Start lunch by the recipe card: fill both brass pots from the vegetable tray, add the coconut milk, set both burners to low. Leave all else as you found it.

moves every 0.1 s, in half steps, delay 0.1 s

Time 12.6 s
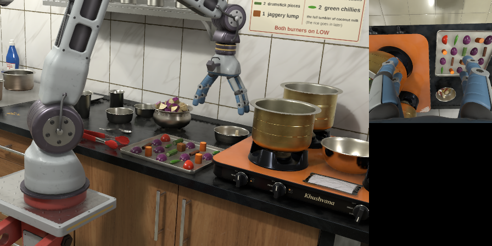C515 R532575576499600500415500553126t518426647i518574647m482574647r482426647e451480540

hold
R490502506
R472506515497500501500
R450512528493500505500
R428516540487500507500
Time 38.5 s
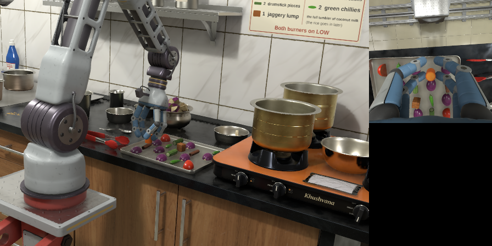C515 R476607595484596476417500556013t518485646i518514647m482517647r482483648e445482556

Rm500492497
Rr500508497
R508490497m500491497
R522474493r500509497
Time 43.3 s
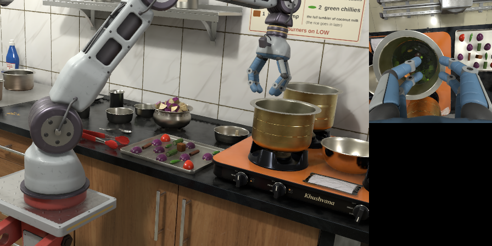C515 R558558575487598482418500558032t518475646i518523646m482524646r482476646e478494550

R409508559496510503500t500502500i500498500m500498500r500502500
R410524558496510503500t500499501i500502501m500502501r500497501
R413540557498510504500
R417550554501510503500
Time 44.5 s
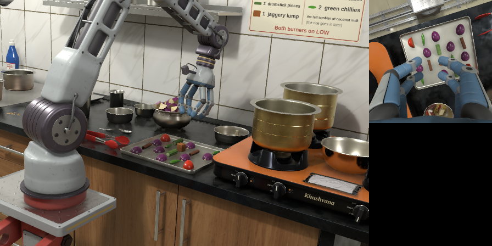C515 R509594607479596480433501574032t518476647i518524646m482524647r482476646e461489563

R455580527
R469564520
R483540512
R493518505
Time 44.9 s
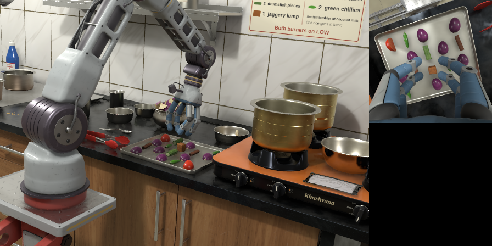C515 R502608612478596480434501575032t518476647i518524646m482524647r482476646e463492568

R497504501
hold
hold
hold
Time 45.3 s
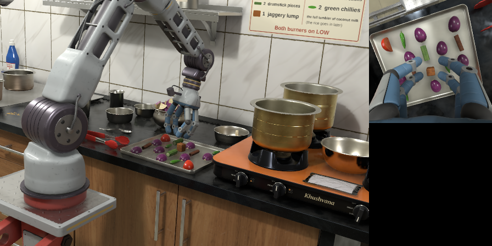C515 R502608612478596481434500575032t518476647i518524646m482524647r482476646e463492569

hold
hold
hold
hold
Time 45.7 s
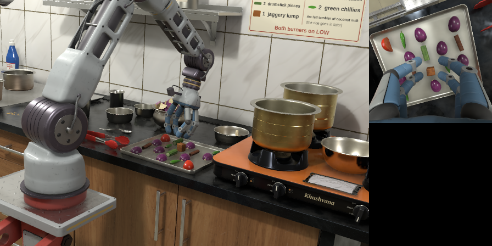C515 R502608612478596481434500575032t518476647i518524646m482524647r482476646e463492568

hold
hold
hold
hold
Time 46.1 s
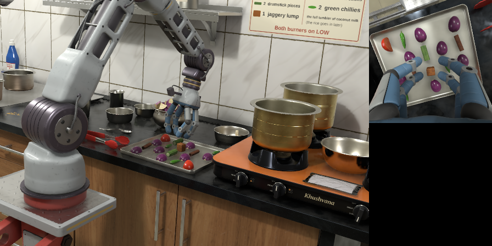C515 R502608612478596481434500575032t518476647i518524646m482524647r482476646e463492568

hold
hold
hold
hold
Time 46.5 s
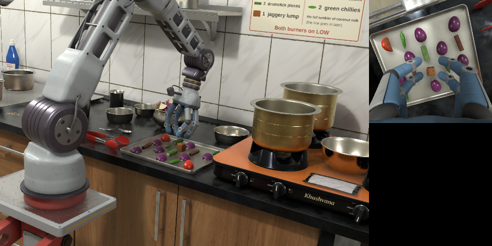C515 R502608612478596481434500575032t518476647i518524646m482524647r482476646e463492568

hold
hold
hold
hold
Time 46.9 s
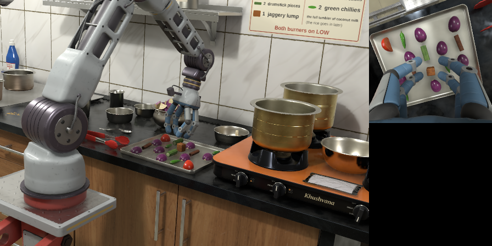C515 R502608612478596481434500575032t518476647i518524646m482524647r482476646e463492568

hold
hold
hold
hold
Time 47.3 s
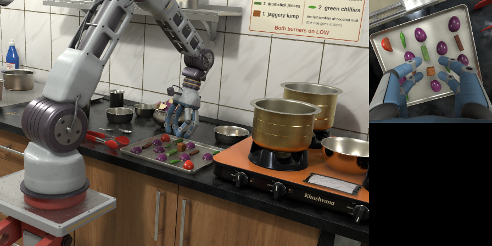C515 R502608612478596481434500575032t518476647i518524646m482524647r482476646e463492568

hold
hold
hold
hold
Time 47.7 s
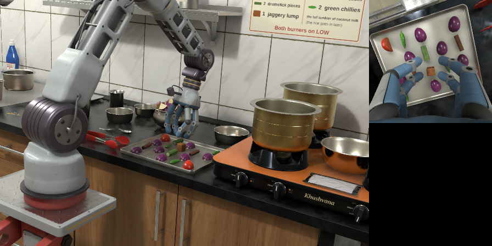C515 R502608612478596481434500575032t518476647i518524646m482524647r482476646e463492568

hold
hold
hold
hold
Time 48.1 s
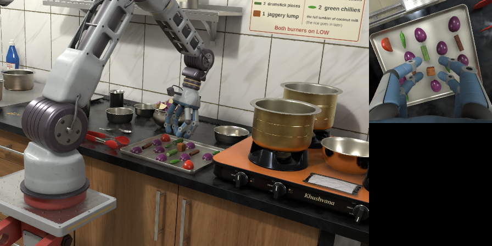C515 R502608612478596481434500575032t518476647i518524646m482524647r482476646e463492568

hold
hold
hold
hold
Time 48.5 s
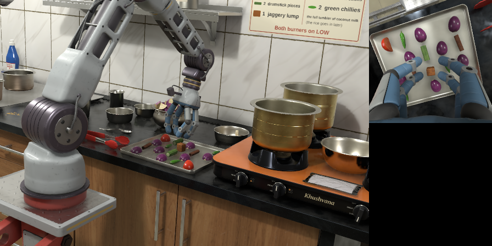C515 R502608612478596481434500575032t518476647i518524646m482524647r482476646e463492568

hold
hold
hold
hold
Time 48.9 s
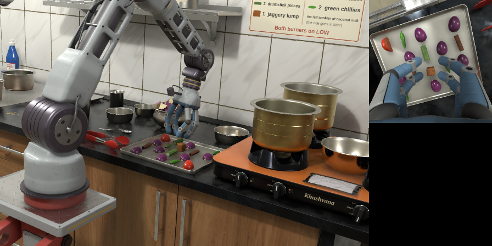C515 R502608612478596481434500575032t518476647i518524646m482524647r482476646e463492568

hold
hold
hold
hold
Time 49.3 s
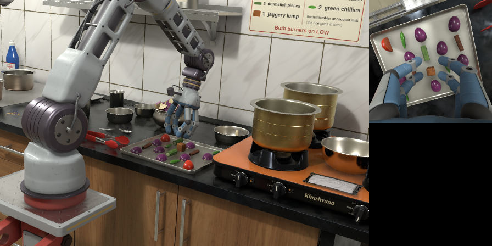C515 R502608612478596481434500575032t518476647i518524646m482524647r482476646e463492568

hold
hold
hold
hold
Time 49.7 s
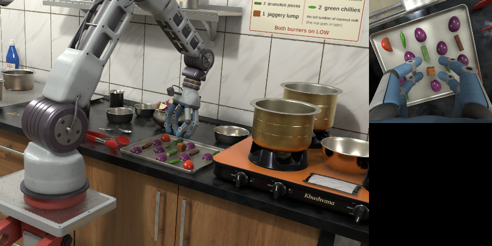C515 R502608612478596481434500575032t518476647i518524646m482524647r482476646e463492568

hold
hold
hold
hold
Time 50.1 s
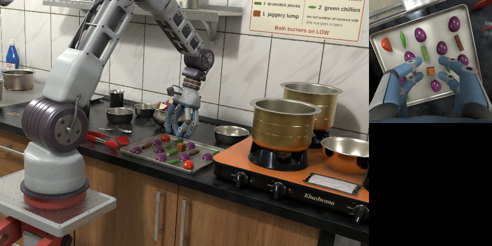C515 R502608612478596481434500575032t518476647i518524646m482524647r482476646e463492568

hold
hold
hold
hold
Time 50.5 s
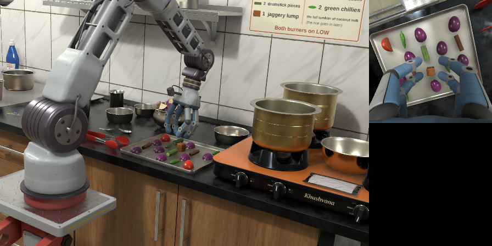C515 R502608612478596481434500575032t518476647i518524646m482524647r482476646e463492568

hold
hold
hold
hold
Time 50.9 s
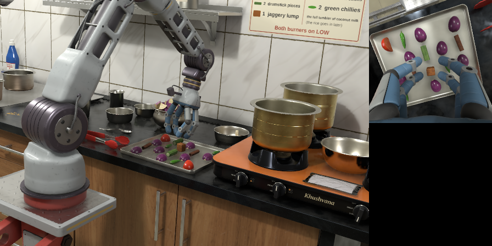C515 R502608612478596481434500575032t518476647i518524646m482524647r482476646e463492568

hold
hold
hold
hold
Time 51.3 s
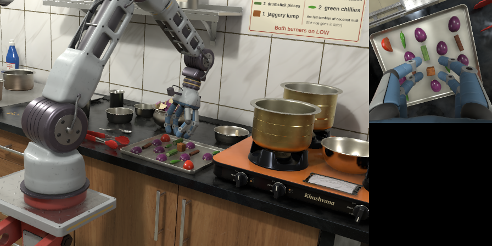C515 R502608612478596481434500575032t518476647i518524646m482524647r482476646e463492568

hold
hold
hold
hold
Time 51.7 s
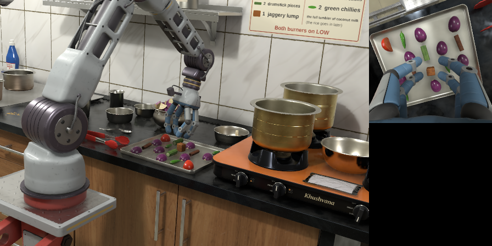C515 R502608612478596481434500575032t518476647i518524646m482524647r482476646e463492568

hold
hold
hold
hold
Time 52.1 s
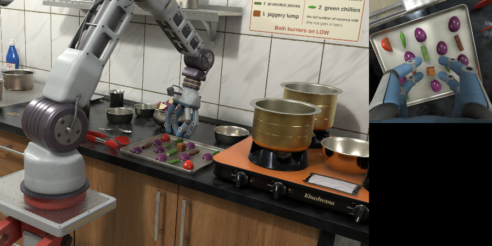C515 R502608612478596481434500575032t518476647i518524646m482524647r482476646e463492568

hold
hold
hold
hold
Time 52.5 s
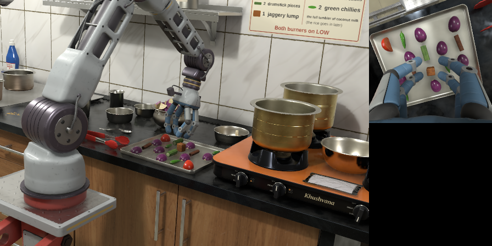C515 R502608612478596481434500575032t518476647i518524646m482524647r482476646e463492568

hold
hold
hold
hold
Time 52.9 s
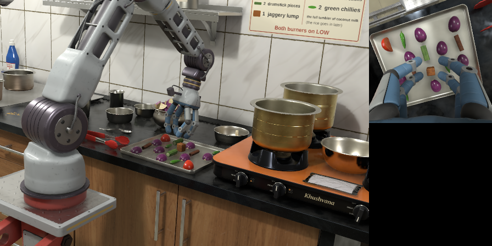C515 R502608612478596481434500575032t518476647i518524646m482524647r482476646e463492568

hold
hold
hold
hold
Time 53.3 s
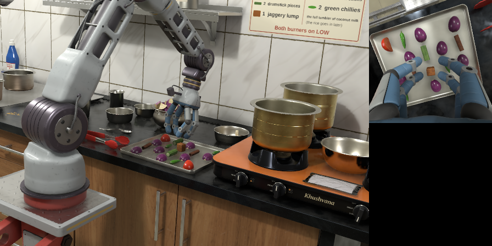C515 R502608612478596481434500575032t518476647i518524646m482524647r482476646e463492568

hold
R502510501500492500500
R504522500500484500500
R504532500500480500500
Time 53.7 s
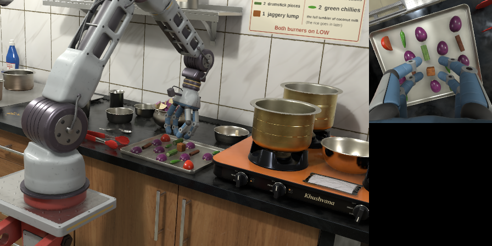C515 R502610612479596479430500572032t518476647i518524646m482524647r482476646e463493570

R504536502500480500500
R501536503500486500500
R500528500t500503499i500499500m500498500r500501500
R500518500t500506499i500496500m500495500r500505500
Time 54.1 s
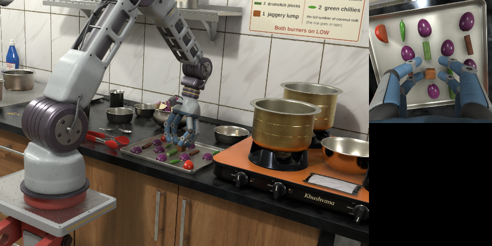C515 R502617612481596477424500564031t518476647i518524646m482523647r482476646e466496573

R500510500t500506500
Rt500504500i500496500m500495500r500505500
Rt500504500i500496500m500495500r500505500
Ri500496500
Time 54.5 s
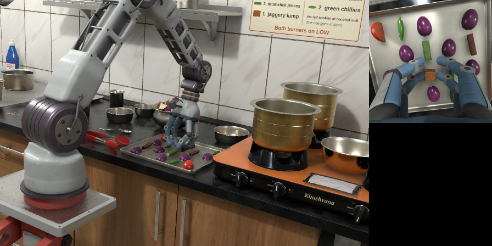C515 R503619612481596478424500565020t518483646i518519646m482519647r482481647e466496573

Rt500502499i500497499m500496498r500504498
Rt500504498i500493497m500491496r500509496
R499498497t500505498i500493497m500490496r500510496
R498490499
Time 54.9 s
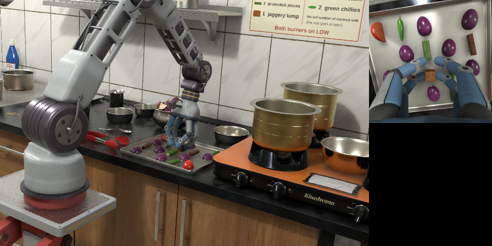C515 R502619612481596478424500565009t518487645i518513644m482517646r482482646e466496573

R500476500
R502462501
R500454500
R500458500
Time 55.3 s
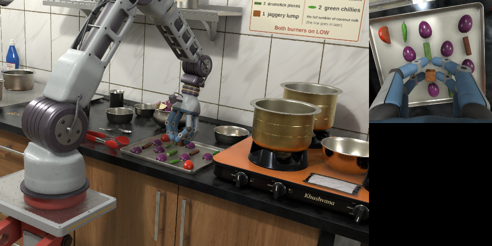C515 R502611612481596478424500565005t518489644i518510643m482517646r482482646e463493571

R500468500
R502484501
R500494500
hold
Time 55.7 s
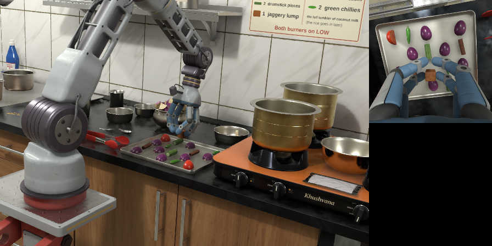C515 R503607612481596478424500565005t518489644i518510643m482517646r482482646e462492569

hold
hold
hold
hold
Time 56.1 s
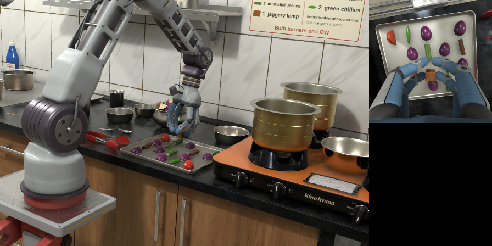C515 R502607612481596478424500565005t518489644i518510643m482517646r482482646e462492569

R509480505504500497500
R521456508506498492500
R535430511509496487500
R549416514511496483500
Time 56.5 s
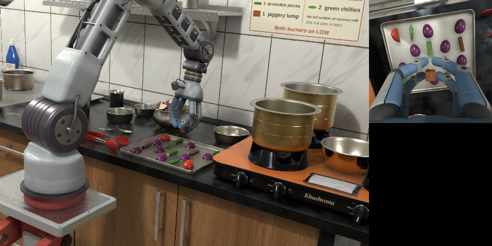C515 R507599613487597481423502563005t518489644i518510643m482517646r482482646e459490566

R561410513512496481500
R570414513513494480500
R574420513514494480500
R579424513514494480500
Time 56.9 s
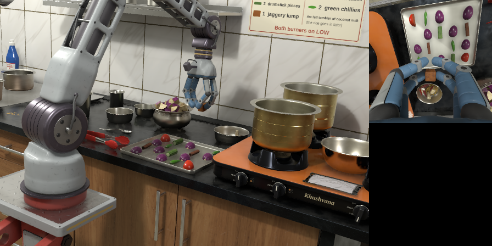C515 R521581616501600490421507561005t518489644i518510643m482517646r482482646e457487560

R584428511513496480500
R587432510513494480500
R589438509513494480500
R592442509513494480500
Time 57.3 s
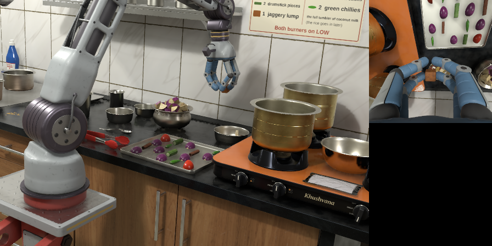C515 R540566619515599500420512558005t518489644i518510643m482517646r482482646e460487558

R597446507513496480500
R600450506514496480500
R603458505514494480500
R604462503514494478500
